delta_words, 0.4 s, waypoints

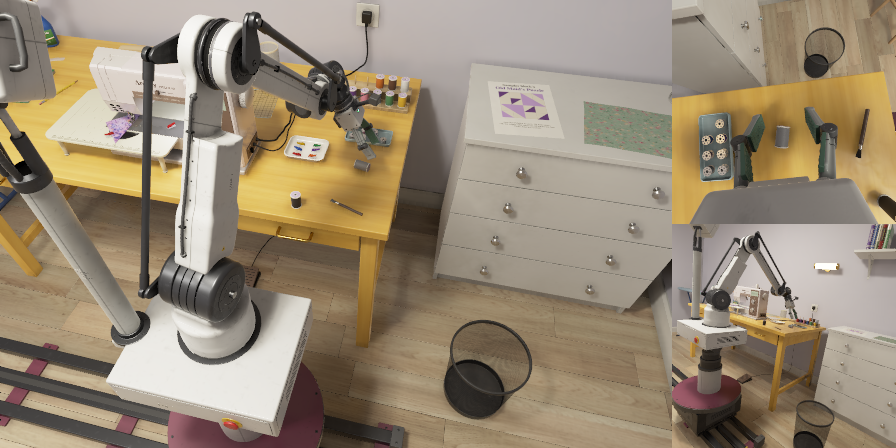R 100 898 1082, 52 85 -12, -20 -1 -98, 61. Base. Camera 1740, -1 75 66, 100 1 0

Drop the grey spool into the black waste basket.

R left 42 down 20 away 24 cw 11 tipright 4 open 1 B500500500
